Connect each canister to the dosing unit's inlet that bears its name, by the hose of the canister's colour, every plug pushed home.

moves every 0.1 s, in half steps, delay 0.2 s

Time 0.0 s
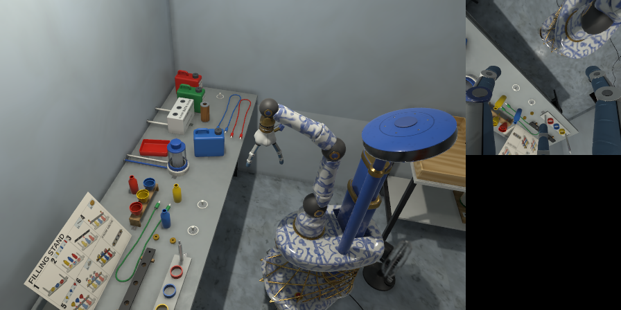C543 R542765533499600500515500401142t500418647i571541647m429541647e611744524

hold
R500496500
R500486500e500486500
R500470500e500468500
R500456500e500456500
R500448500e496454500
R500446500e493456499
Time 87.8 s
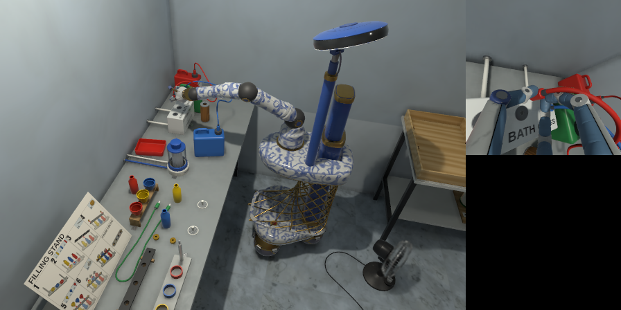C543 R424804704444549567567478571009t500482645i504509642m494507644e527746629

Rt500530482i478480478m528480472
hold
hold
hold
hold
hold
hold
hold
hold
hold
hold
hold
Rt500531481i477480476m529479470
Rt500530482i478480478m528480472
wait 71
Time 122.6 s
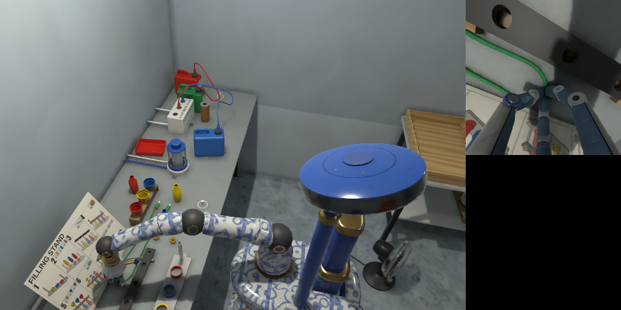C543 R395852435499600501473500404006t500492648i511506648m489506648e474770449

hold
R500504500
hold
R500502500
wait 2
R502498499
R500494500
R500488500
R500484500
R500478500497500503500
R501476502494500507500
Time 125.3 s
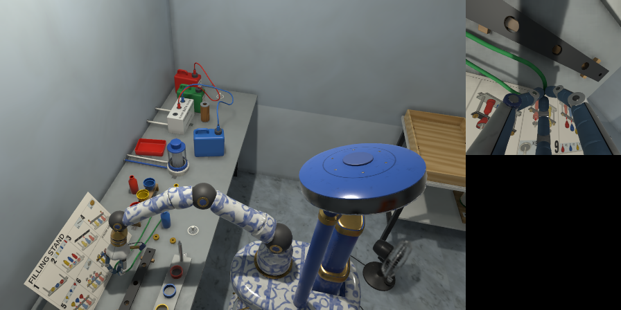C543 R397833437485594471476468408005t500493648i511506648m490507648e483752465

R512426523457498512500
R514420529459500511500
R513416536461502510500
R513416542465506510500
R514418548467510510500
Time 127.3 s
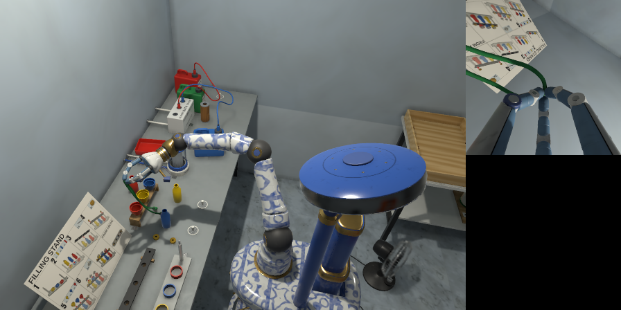C543 R410752489425520438486402485004t500493648i509506647m490507648e536734507

R517406530488516514500
R516404523489514511500
R516402517491514510500
R514400512494516507500
R513398505496516506500
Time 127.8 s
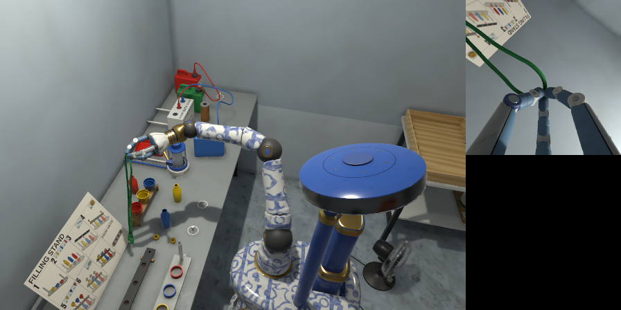C543 R414727497415506448495400497004t500493648i508506647m490507648e544728502

R511398500496518506500
R508400499496520506500
R507410495498520505500i486491491
R504424494499518503500
R502446495499514503500
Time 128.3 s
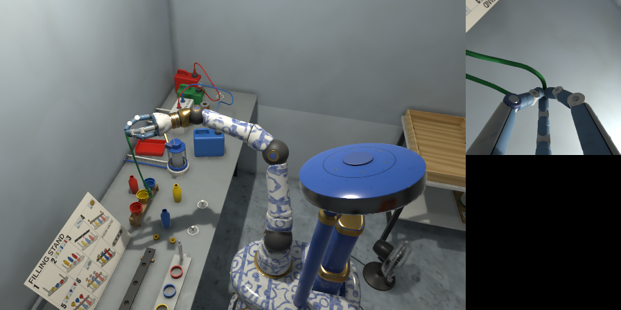C543 R417704498408501460499400500004t500492648i508506646m490507648e547721491

R500462496501508502500
R500480500501504502500
hold
R500500500
hold
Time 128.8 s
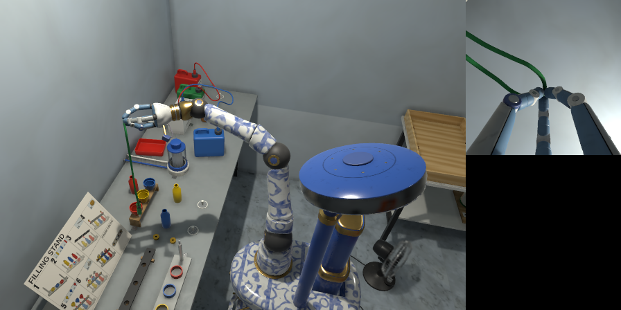C543 R417693497405500469500400500004t500493648i508506646m490506648e547718483

hold
hold
hold
hold
hold
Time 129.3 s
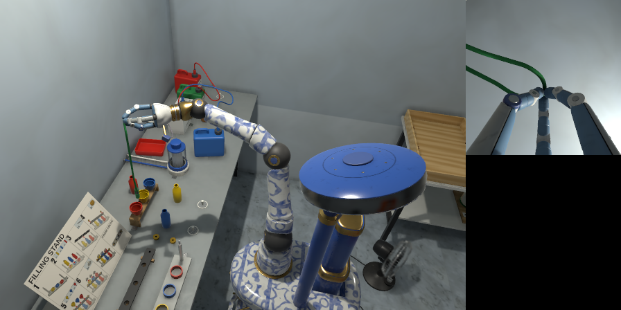C543 R417693497405500469500400500004t500492648i508506646m490507648e547717483

hold
hold
hold
hold
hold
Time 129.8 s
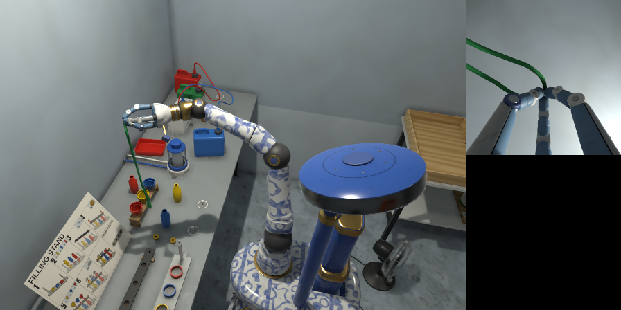C543 R417693497405500469500400500004t500492648i508506646m490506648e547717483

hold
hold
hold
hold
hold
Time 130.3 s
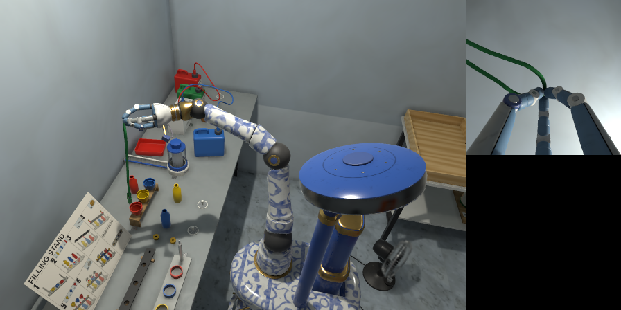C543 R417693497405500469500400500004t500492648i508506646m490507648e547717483

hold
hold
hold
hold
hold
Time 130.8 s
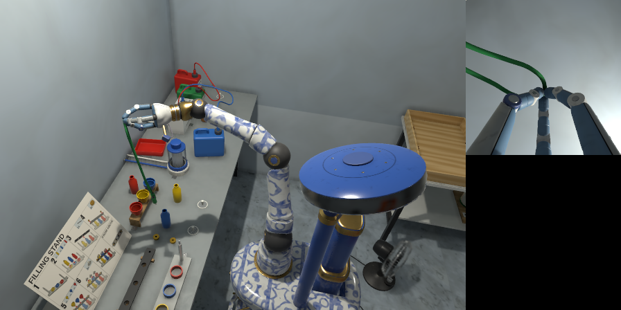C543 R417693497405500469500400500004t500492648i508506646m490506648e547717483

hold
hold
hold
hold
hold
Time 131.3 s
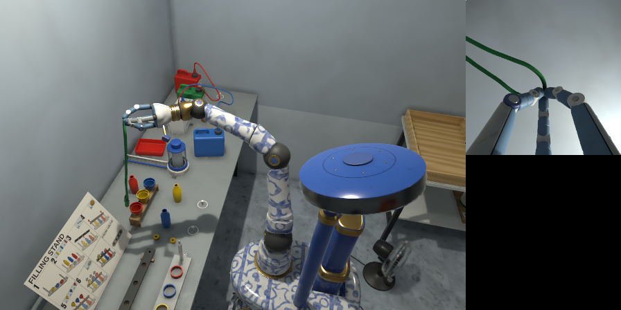C543 R417693497405500469500400500004t500492648i508506646m490507648e547717483

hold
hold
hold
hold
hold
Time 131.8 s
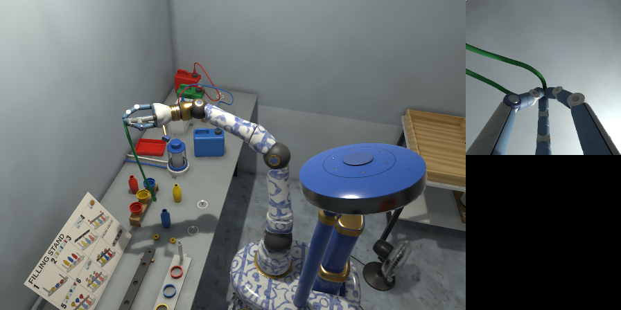C543 R417693497405500469500400500004t500492648i508506646m490506648e547717483

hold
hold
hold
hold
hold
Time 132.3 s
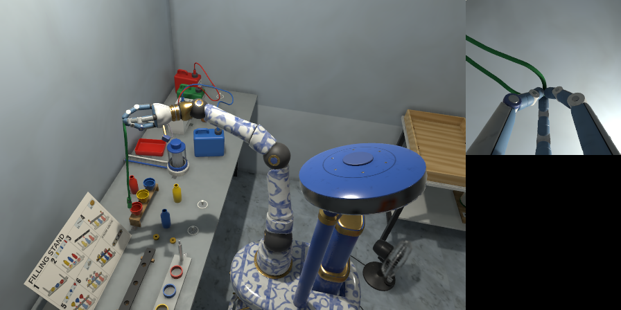C543 R417693497405500469500400500004t500493648i508506646m490507648e547717483

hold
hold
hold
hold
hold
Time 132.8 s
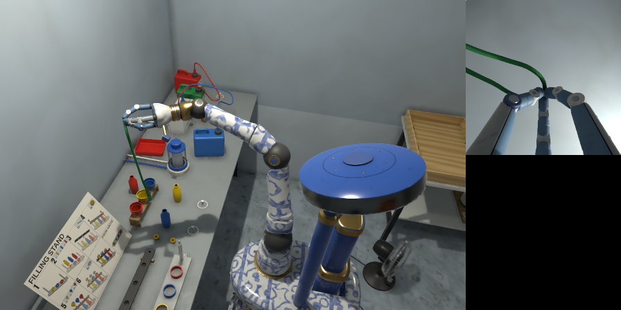C543 R417693497405500469500400500004t500492648i508506646m490506648e547717483

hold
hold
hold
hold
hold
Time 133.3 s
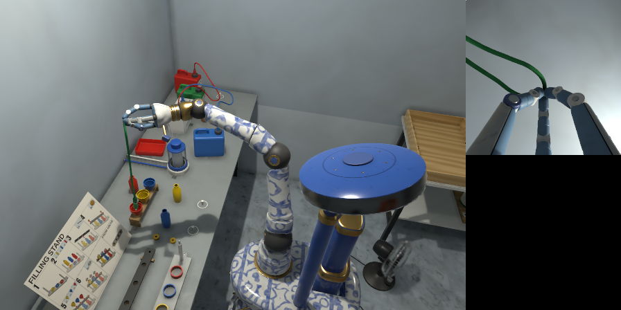C543 R417693497405500469500400500004t500492648i508506646m490506648e547717483

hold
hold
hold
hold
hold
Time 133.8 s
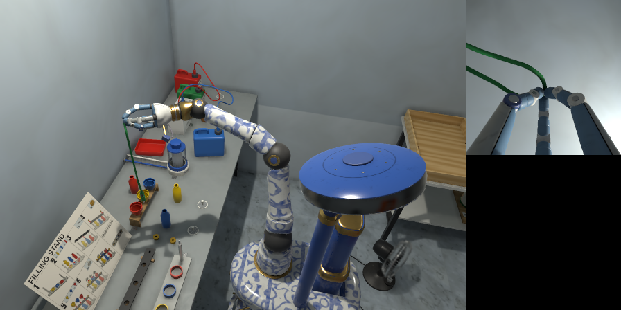C543 R417693497405500469500400500004t500492648i508506646m490506648e547717483

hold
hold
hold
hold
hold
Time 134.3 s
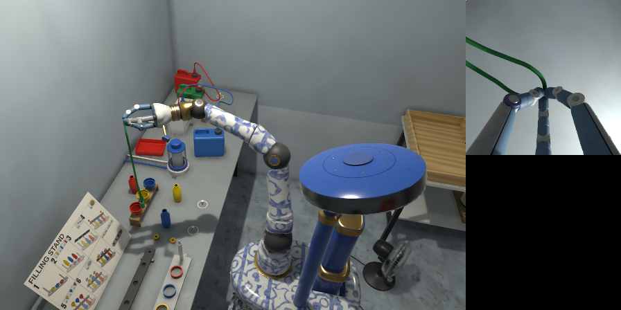C543 R417693497405500469500400500004t500492648i508506646m490506648e547717483

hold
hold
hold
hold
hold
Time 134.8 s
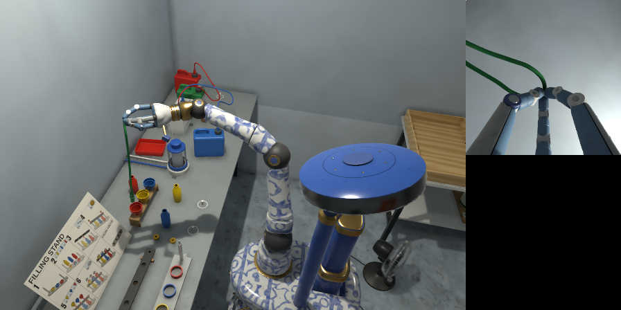C543 R417693497405500469500400500004t500492648i508506646m490506648e547717483

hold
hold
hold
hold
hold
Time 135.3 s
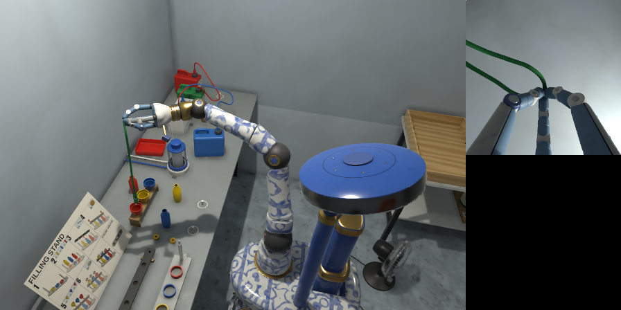C543 R417693497405500469500400500004t500492648i508506646m490506648e547717483

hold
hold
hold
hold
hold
